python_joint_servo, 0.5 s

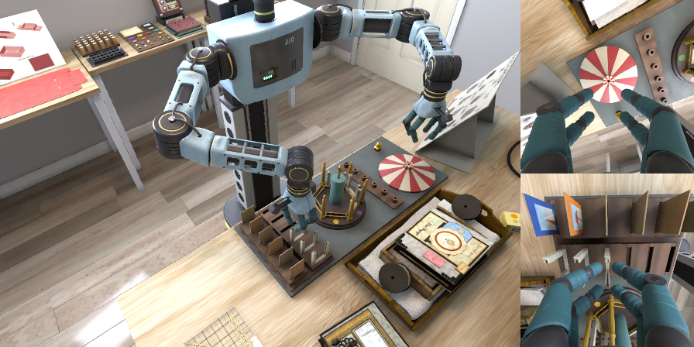R joints 84 47 -96 96 -96 80 48, 492 -207 109, 0 0 -100, -100 -4 0, 11, tips 18 -14 131, 19 14 131, -19 14 131, -19 -14 131. L joints 84 56 -84 98 -93 92 -72, 495 269 187, 0 0 -100, -40 -92 0, 36, tips 19 26 131, 19 -26 131, -19 -26 131, -19 26 131. Torso joints 686. Base. Camera 932 -556 870, -62 34 -71, 54 84 -7
right.servo_j([1.460, 0.823, -1.677, 1.683, -1.671, 1.389, 0.832])
right.gripper.move(0.011)
right.move_thumb(0.018, -0.014, 0.131)
right.move_index(0.019, 0.014, 0.131)
right.move_middle(-0.019, 0.014, 0.131)
right.move_ring(-0.019, -0.014, 0.131)
left.servo_j([1.474, 0.983, -1.462, 1.708, -1.623, 1.603, -1.257])
left.gripper.move(0.036)
left.move_thumb(0.019, 0.026, 0.131)
left.move_index(0.019, -0.026, 0.131)
left.move_middle(-0.019, -0.026, 0.131)
left.move_ring(-0.019, 0.026, 0.131)
torso.move(0.686)
base.move(0.000, 0.000, 0.000)

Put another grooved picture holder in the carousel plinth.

right.servo_j([1.436, 0.814, -1.689, 1.671, -1.689, 1.363, 0.825])
right.gripper.move(0.017)
right.move_thumb(0.018, -0.017, 0.131)
right.move_index(0.019, 0.017, 0.131)
right.move_middle(-0.019, 0.017, 0.131)
right.move_ring(-0.019, -0.018, 0.131)
left.move_middle(-0.019, -0.027, 0.131)
